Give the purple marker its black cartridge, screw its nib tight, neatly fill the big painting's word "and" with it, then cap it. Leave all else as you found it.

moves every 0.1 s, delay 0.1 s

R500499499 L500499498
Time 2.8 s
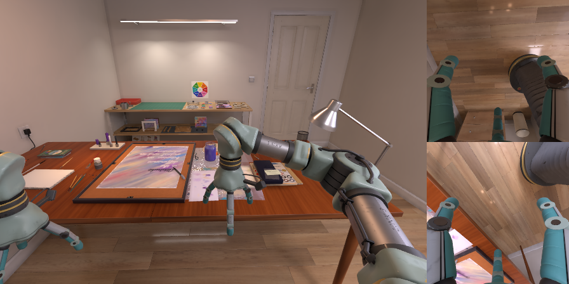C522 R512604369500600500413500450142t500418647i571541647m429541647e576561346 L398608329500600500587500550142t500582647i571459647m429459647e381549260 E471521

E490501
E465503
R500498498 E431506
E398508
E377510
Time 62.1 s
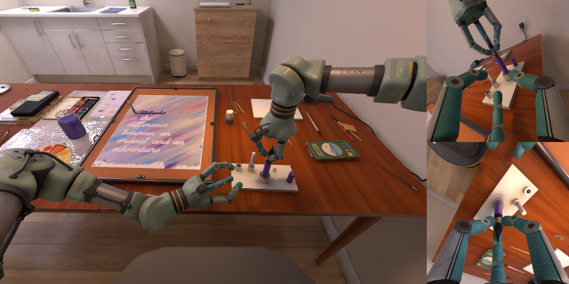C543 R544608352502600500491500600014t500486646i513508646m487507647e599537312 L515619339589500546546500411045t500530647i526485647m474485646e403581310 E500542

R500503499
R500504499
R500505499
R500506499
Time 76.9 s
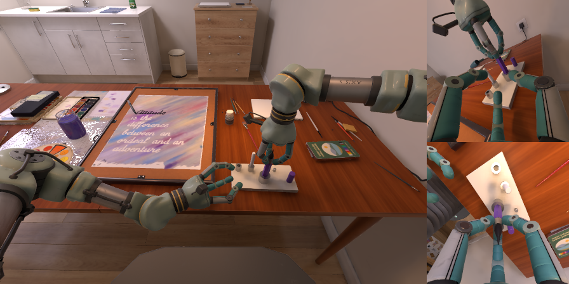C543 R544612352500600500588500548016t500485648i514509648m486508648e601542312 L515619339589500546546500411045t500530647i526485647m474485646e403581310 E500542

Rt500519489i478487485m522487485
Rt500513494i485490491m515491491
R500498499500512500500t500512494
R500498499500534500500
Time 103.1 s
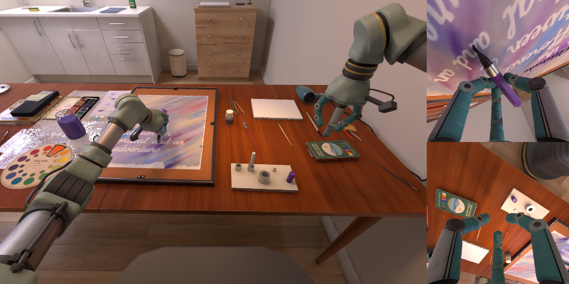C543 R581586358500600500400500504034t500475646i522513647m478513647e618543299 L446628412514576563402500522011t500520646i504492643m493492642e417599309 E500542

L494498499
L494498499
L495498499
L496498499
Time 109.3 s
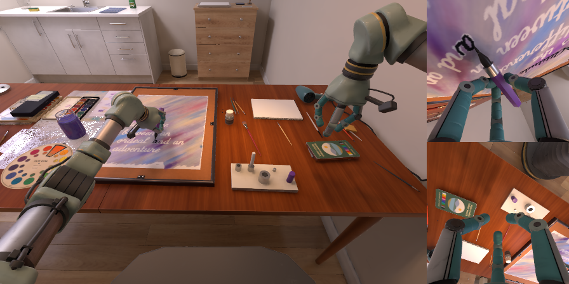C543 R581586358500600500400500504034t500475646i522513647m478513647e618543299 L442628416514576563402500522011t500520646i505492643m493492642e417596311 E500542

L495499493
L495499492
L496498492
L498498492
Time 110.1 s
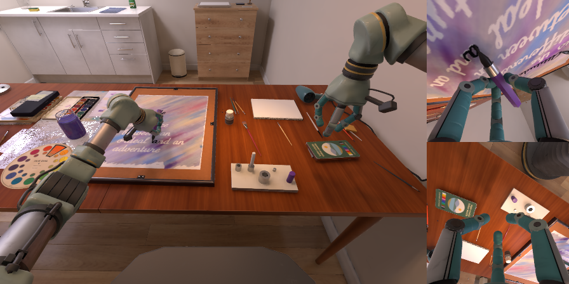C543 R581586358500600500400500504034t500475646i522513647m478513647e618543299 L440628412514576563402500522011t500520646i505492643m493492642e414598308 E500542

L504498498
L505498499
L505498500
L504498500
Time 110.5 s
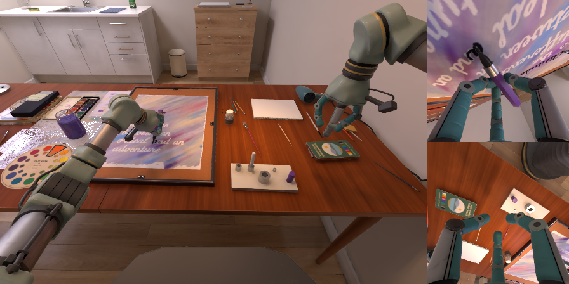C543 R581586358500600500400500504034t500475646i522513647m478513647e618543299 L442628412514577563402500522011t500520646i505492643m493492642e414599308 E500542

hold
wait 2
L501499498
L502499498
L504499497
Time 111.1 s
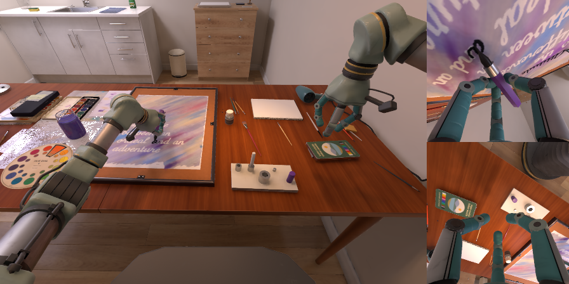C543 R581586358500600500400500504034t500475646i522513647m478513647e618543299 L443628412514577563402500522011t500520646i505492643m493492642e415599309 E500542

L504498497
L504498498
L504498498
L504498499
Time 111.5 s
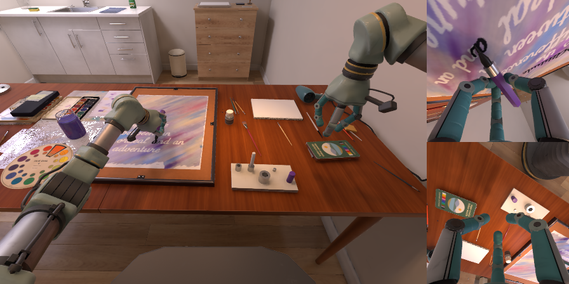C543 R581586358500600500400500504034t500475646i522513647m478513647e618543299 L444628412514577563402500522011t500520646i505492643m493492642e415599309 E500542

L505498499
hold
L504499499
L503499498
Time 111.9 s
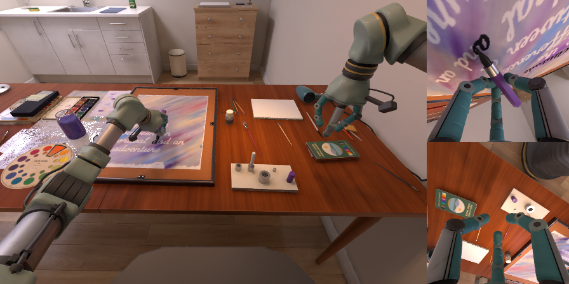C543 R581586358500600500400500504034t500475646i522513647m478513647e618543299 L445628412514577563402500522011t500520646i505492643m493492642e416599309 E500542

hold
L502498498
Lt500477487i486516487m515510489
L502498500
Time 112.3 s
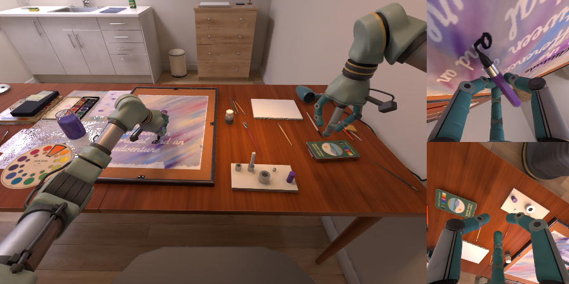C543 R581586358500600500400500504034t500475646i522513647m478513647e618543299 L446628412514577563402500522011t500520646i505492643m493492642e417599309 E500542

L502498502
L502499504
L502499505
L503499505
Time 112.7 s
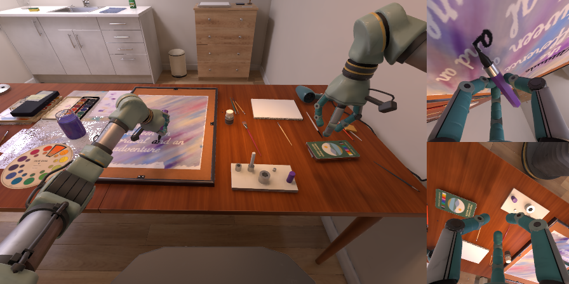C543 R581586358500600500400500504034t500475646i522513647m478513647e618543299 L447628412514577563402500522011t500520646i505492643m494492642e418599310 E500542

L503498505
L504498504
L504498504
L505498503
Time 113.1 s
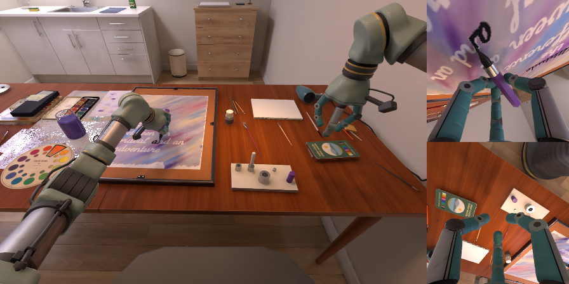C543 R581586358500600500400500504034t500475646i522513647m478513647e618543299 L448628415514577563402500522011t500520646i505492643m494492642e420597311 E500542

L504498502
L504498500
hold
L502499497
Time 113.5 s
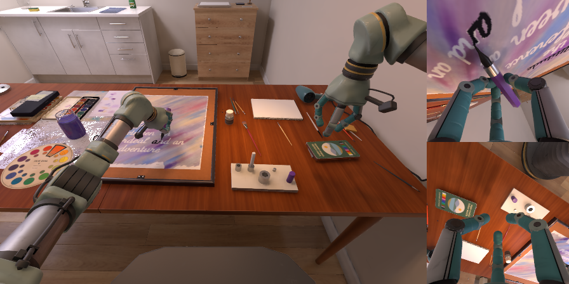C543 R581586358500600500400500504034t500475646i522513647m478513647e618543299 L449628416514577563402500522011t500520646i505492643m494492642e421597312 E500542

L501499495
L500499493
L498499492
L497499492
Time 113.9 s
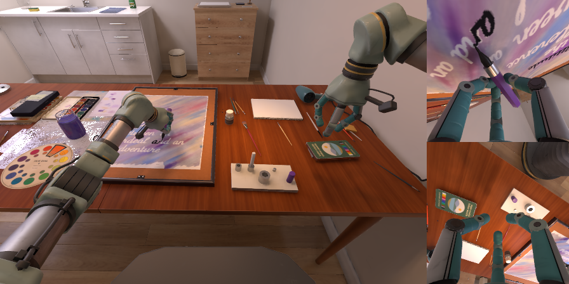C543 R581586358500600500400500504034t500475646i522513647m478513647e618543299 L450628415514576563402500522011t500520646i505492643m494492642e421597312 E500542

L497498493
L497498493
L498498493
L500499493
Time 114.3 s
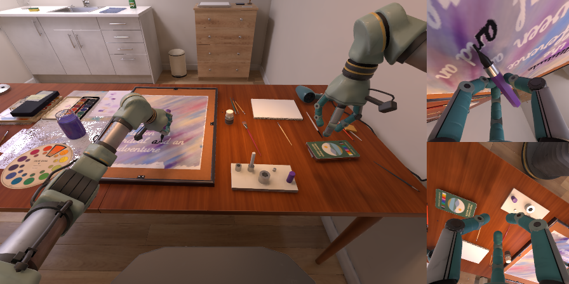C543 R581586358500600500400500504034t500475646i522513647m478513647e618543299 L449628413514576563402500522011t500520646i505492643m494492642e419599310 E500542

L501499494
L502499496
L503498497
L504498499
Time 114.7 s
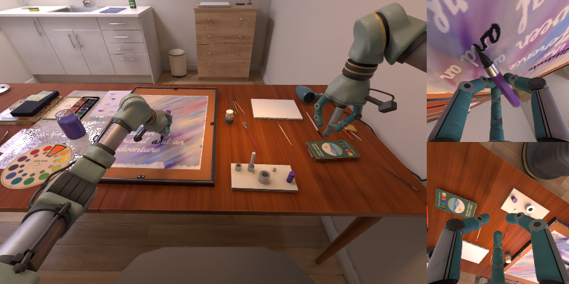C543 R581586358500600500400500504034t500475646i522513647m478513647e618543299 L450628411514576563402500522011t500520646i505492643m494492642e418600310 E500542

L505498500
L505498502
L505498502
L504499502
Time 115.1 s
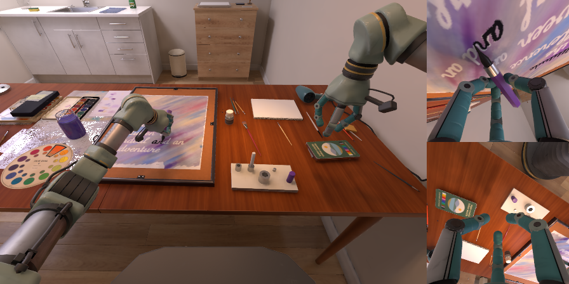C543 R581586358500600500400500504034t500475646i522513647m478513647e618543299 L451628412514577563402500522011t500520646i505492643m494492642e419600310 E500542

L504499500
hold
L501498496
L500498495
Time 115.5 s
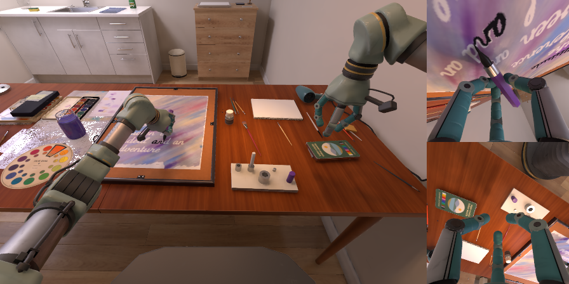C543 R581586358500600500400500504034t500475646i522513647m478513647e618543299 L452628412514577563402500522011t500520646i505492643m494492642e421599311 E500542

L501498494
L502499496
L503499497
L504499499
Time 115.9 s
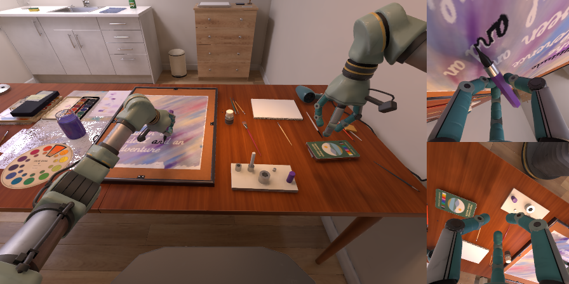C543 R581586358500600500400500504034t500475646i522513647m478513647e618543299 L453628411514577563402500522011t500520646i505492643m494492642e420600310 E500542

L505498500
L505498500
L504498500
L504498498
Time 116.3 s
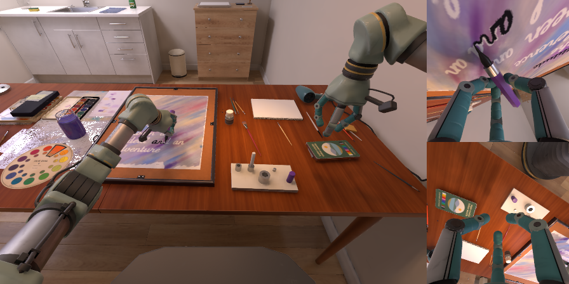C543 R581586358500600500400500504034t500475646i522513647m478513647e618543299 L454628412514577563402500522011t500520646i505492643m494492642e421600310 E500542

L504498497
L505498497t500477488i485515487m514512490
L505499498
L505499499
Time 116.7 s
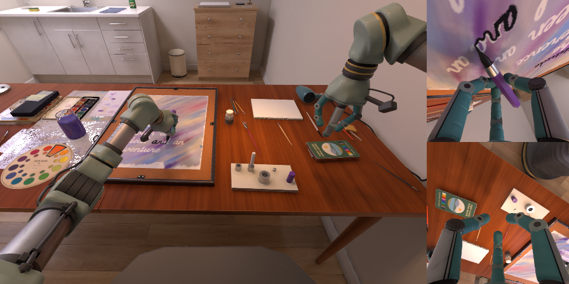C543 R581586358500600500400500504034t500475646i522513647m478513647e618543299 L456628411514577563402500522011t500520646i505492643m494492642e422600311 E500542

L504499500
L503498500
hold
hold
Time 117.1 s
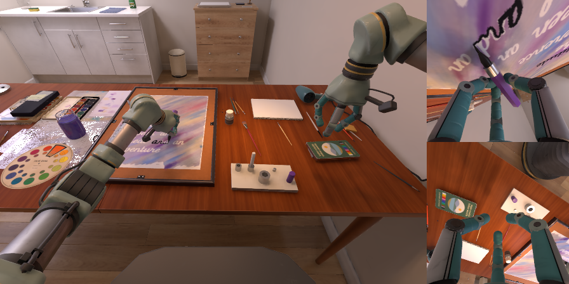C543 R581586358500600500400500504034t500475646i522513647m478513647e618543299 L457628412514577563402500522011t500520646i505492643m493492643e423600311 E500542

hold
L500498500
hold
L499498500
L497499499
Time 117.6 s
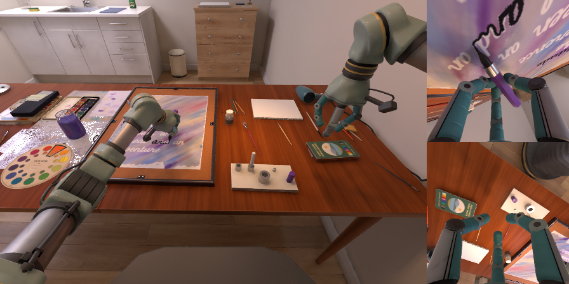C543 R581586358500600500400500504034t500475646i522513647m478513647e618543299 L458628412514577563402500522011t500520646i505492643m493492643e423600311 E500542

L496499499
L495499499
L494498498
L494498498
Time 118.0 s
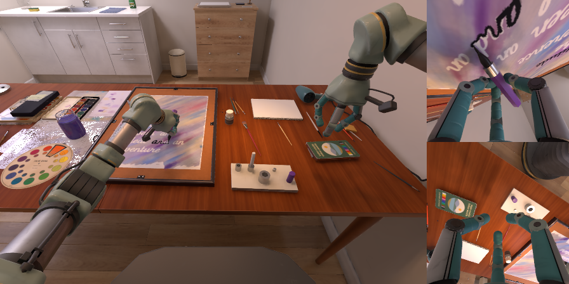C543 R581586358500600500400500504034t500475646i522513647m478513647e618543299 L457628412514577563402500522011t500520646i505492643m493492643e423600311 E500542

L495498498
hold
L499499500
L501499501
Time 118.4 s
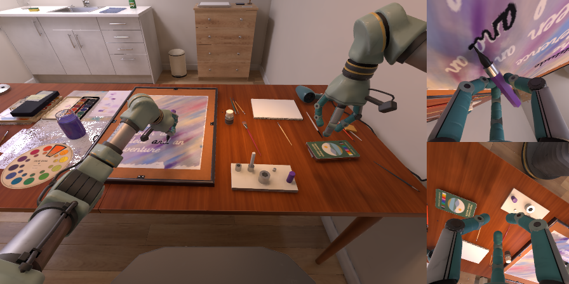C543 R581586358500600500400500504034t500475646i522513647m478513647e618543299 L456628412514577563402500522011t500520646i505492643m493492643e422600311 E500542

L502498502
L502498503
L502498504
L502498505
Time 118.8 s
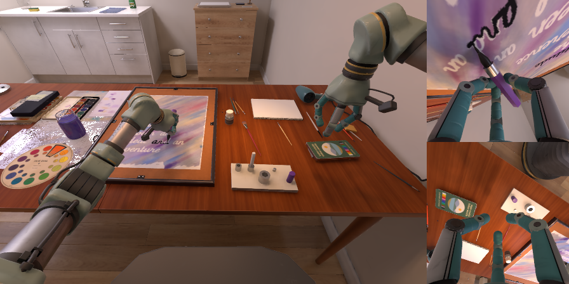C543 R581586358500600500400500504034t500475646i522513647m478513647e618543299 L456628413514577563402500522011t500520646i505492643m493492643e423599311 E500542

L502498506
L502498506m515512489
L501498506
L502498506
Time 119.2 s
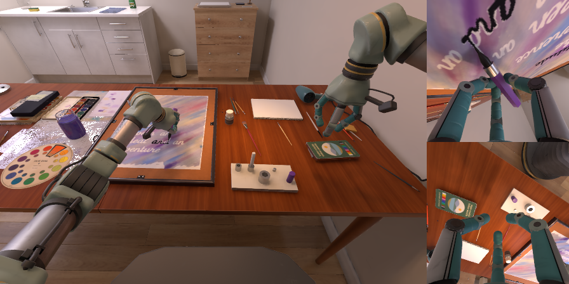C543 R581586358500600500400500504034t500475646i522513647m478513647e618543299 L457628415514577563402500522011t500520646i505492643m493492643e425597313 E500542

L502498506
L502498506
L502498506
L501499506
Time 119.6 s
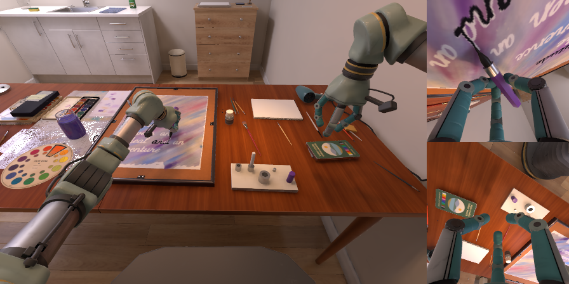C543 R581586358500600500400500504034t500475646i522513647m478513647e618543299 L458628418514577563402500522011t500520646i505492643m493492643e427596314 E500542

L502499505
L501498504
L500498502
L498498501
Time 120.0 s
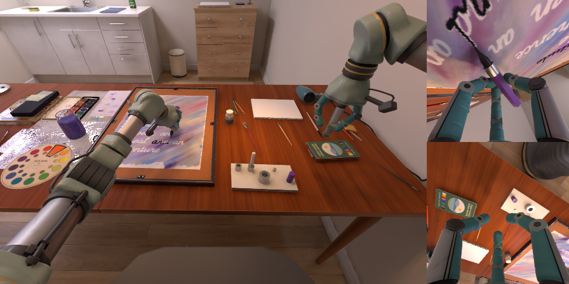C543 R581586358500600500400500504034t500475646i522513647m478513647e618543299 L458628420514577563402500522011t500520646i505492643m493492643e429594316 E500542

L497499498
L496499496
L496498494
L497498492
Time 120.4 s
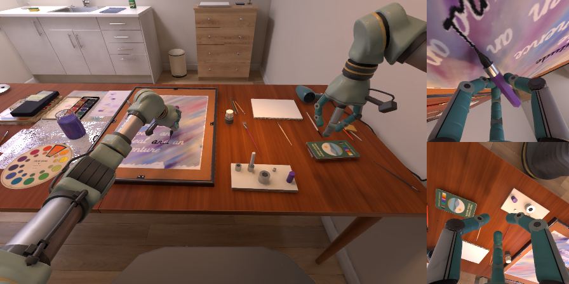C543 R581586358500600500400500504034t500475646i522513647m478513647e618543299 L458628420514577563402500522011t500520646i505492643m493492643e429593316 E500542

L497498492
L498499491
L498499492
L498499492
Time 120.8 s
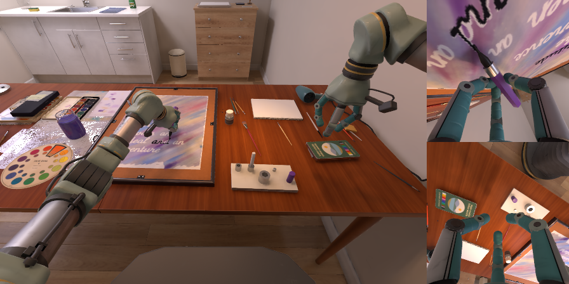C543 R581586358500600500400500504034t500475646i522513647m478513647e618543299 L457628418514576563402500522011t500520646i505492643m493492643e427596314 E500542

L497498494
L497498495
L497498497
L497498498
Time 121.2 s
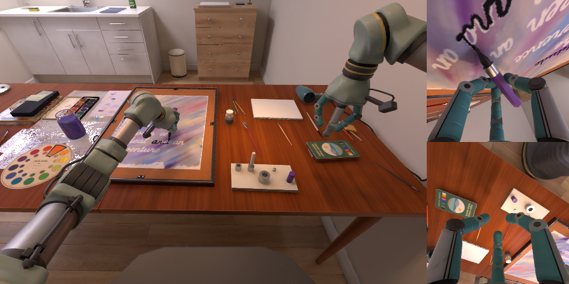C543 R581586358500600500400500504034t500475646i522513647m478513647e618543299 L456628416514577563402500522011t500520646i505492643m493492643e426596313 E500542

L496498498
L496498498
L496498497
L496499497
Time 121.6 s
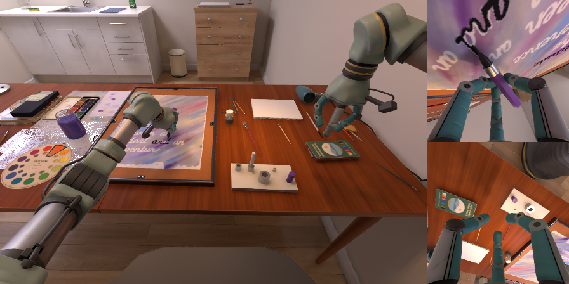C543 R581586358500600500400500504034t500475646i522513647m478513647e618543299 L455628416514577563402500522011t500520646i505492643m493492643e425597313 E500542

L496499497
L496499496
L496498496
L496498495
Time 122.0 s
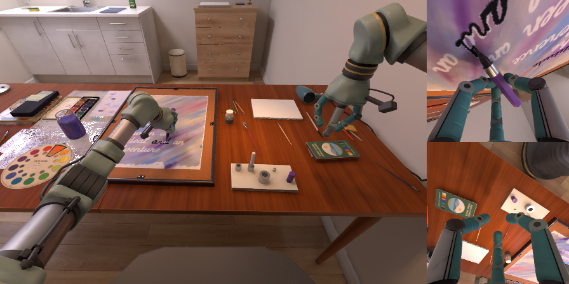C543 R581586358500600500400500504034t500475646i522513647m478513647e618543299 L454628416514576563402500522011t500520646i505492643m493492643e424597313 E500542

L496498495
L497499494
L497499493
L497499492
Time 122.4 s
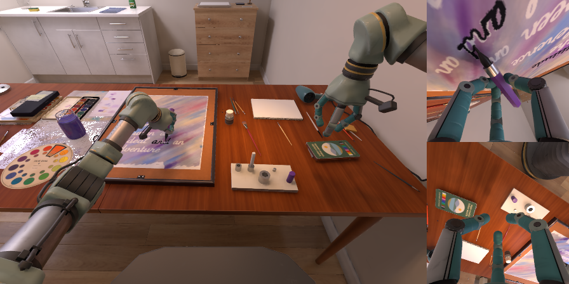C543 R581586358500600500400500504034t500475646i522513647m478513647e618543299 L453628414514577563402500522011t500520646i505492643m493492643e423598312 E500542

L498498492
L499498493
L500498494
L501499495
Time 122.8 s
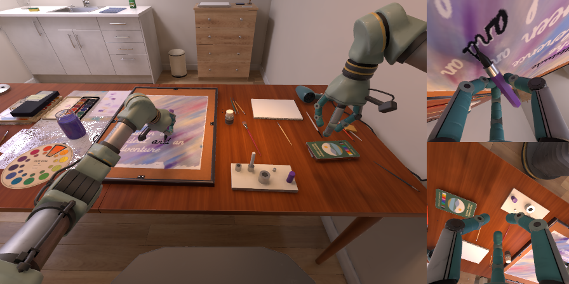C543 R581586358500600500400500504034t500475646i522513647m478513647e618543299 L453628412514576563402500522011t500520646i505492643m493492643e421599311 E500542

L502499497
L503499498
L504499500
L504498501
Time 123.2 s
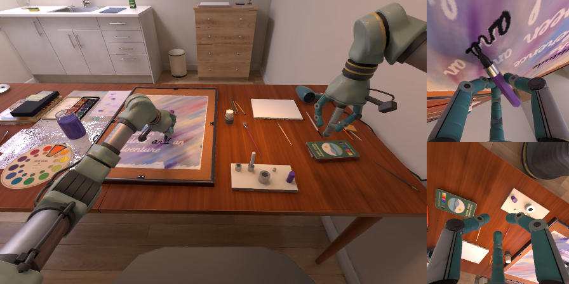C543 R581586358500600500400500504034t500475646i522513647m478513647e618543299 L454628412514577563402500522011t500520646i505492643m493492643e421600310 E500542

L503498501
hold
hold
hold
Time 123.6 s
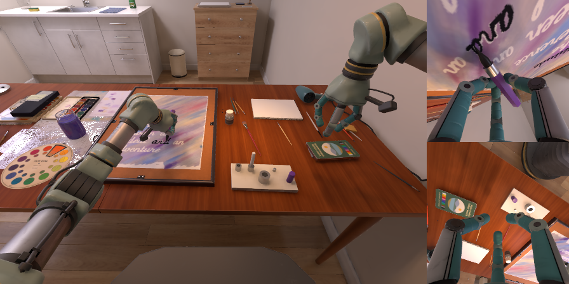C543 R581586358500600500400500504034t500475646i522513647m478513647e618543299 L455628412514577563402500522011t500520646i505492643m493492643e422599311 E500542

L501498501
L502498503
L503498504
L503498505
L502498505
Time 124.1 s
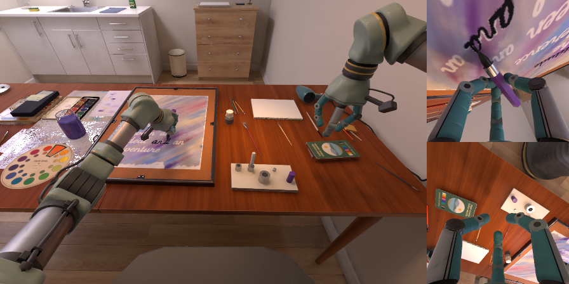C543 R581586358500600500400500504034t500475646i522513647m478513647e618543299 L456628414514577563402500522011t500520646i505492643m493492643e423598312 E500542

L501498504
L499499503
hold
L497499501
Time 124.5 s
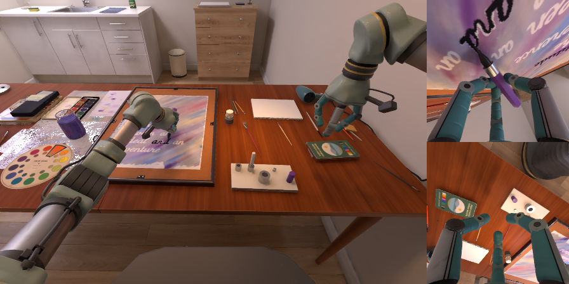C543 R581586358500600500400500504034t500475646i522513647m478513647e618543299 L456628415514577563402500522011t500520646i505492643m493492643e424597313 E500542

L497498500
L496498500
L496498499
L495498498
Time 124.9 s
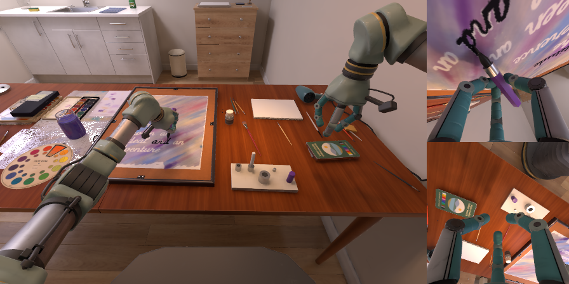C543 R581586358500600500400500504034t500475646i522513647m478513647e618543299 L455628416514577563402500522011t500520646i505492643m493492643e425597313 E500542

L495498497
L495498495
L494499494t500478488m516512488
L494499493
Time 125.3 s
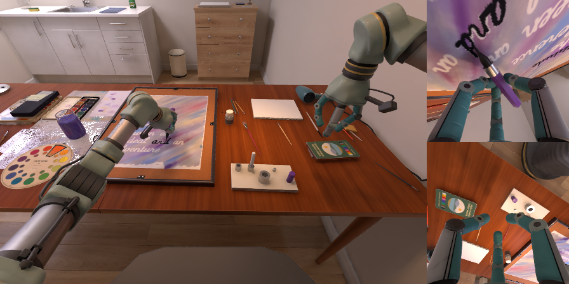C543 R581586358500600500400500504034t500475646i522513647m478513647e618543299 L454628415514576563402500522011t500520646i505492643m493492643e424597313 E500542

L494499493
L495499493
L494498494
L494498494
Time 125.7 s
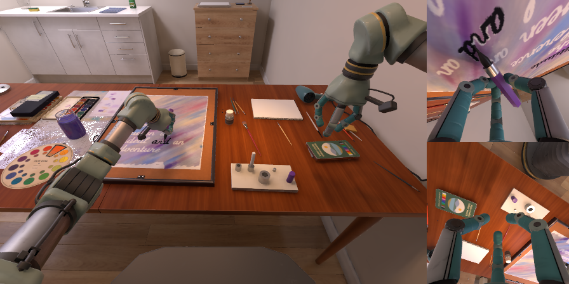C543 R581586358500600500400500504034t500475646i522513647m478513647e618543299 L452628413514577563402500522011t500520646i505492643m493492643e421598311 E500542

L494498494
L495499495
L495499496
L496499498
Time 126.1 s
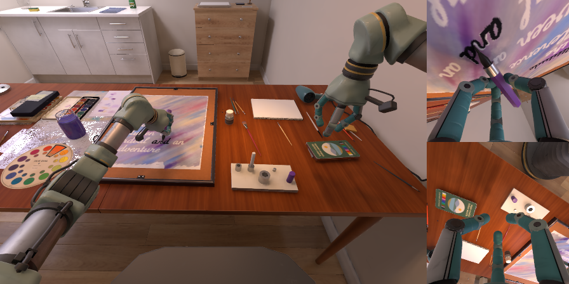C543 R581586358500600500400500504034t500475646i522513647m478513647e618543299 L451628412514576563402500522011t500520646i505492643m493492643e420599310 E500542

hold
L499499501
L500498503
L501498505
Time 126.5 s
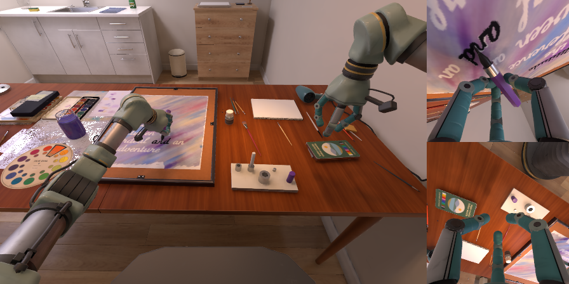C543 R581586358500600500400500504034t500475646i522513647m478513647e618543299 L450628412514577563402500522011t500520646i505492643m494492643e419599310 E500542

L502498506
L502498506
L501498505
L500498504
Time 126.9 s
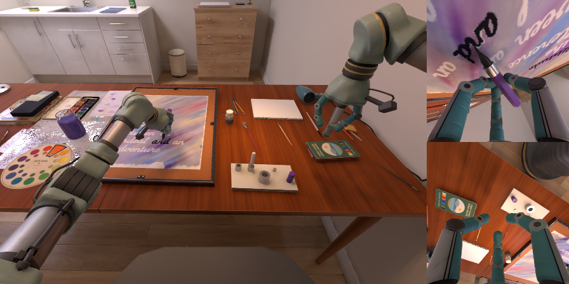C543 R581586358500600500400500504034t500475646i522513647m478513647e618543299 L451628415514577563402500522011t500520646i505492643m494492643e421598311 E500542

L499498503
L498498502
L497498501
L496499499
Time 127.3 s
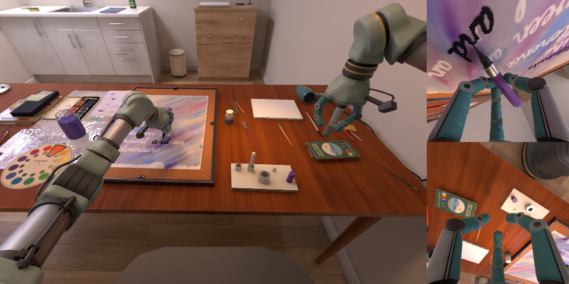C543 R581586358500600500400500504034t500475646i522513647m478513647e618543299 L450628416514577563402500522011t500520646i505492643m494492643e422596312 E500542

L495499498
L494499497
L493498497
L494498498
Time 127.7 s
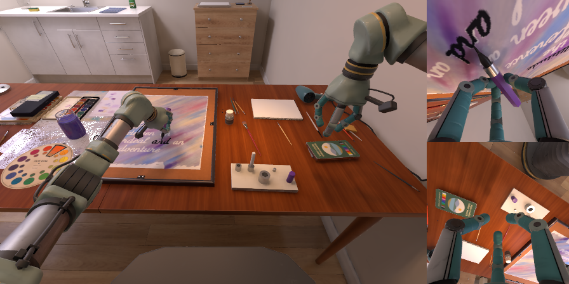C543 R581586358500600500400500504034t500475646i522513647m478513647e618543299 L449628416514576563402500522011t500520646i505492643m493492643e421596312 E500542

L494498499
hold
L497498499
L497499498
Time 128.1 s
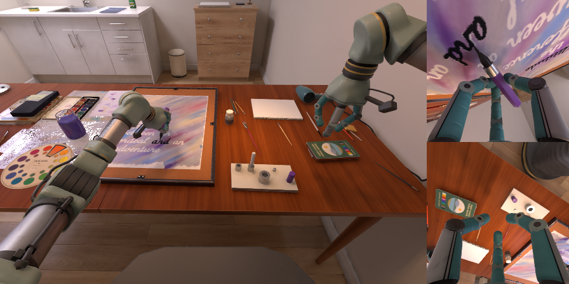C543 R581586358500600500400500504034t500475646i522513647m478513647e618543299 L448628416514577563402500522011t500520646i505492643m494492643e420596312 E500542

L497499497
L497499495
L498498494
L498498493
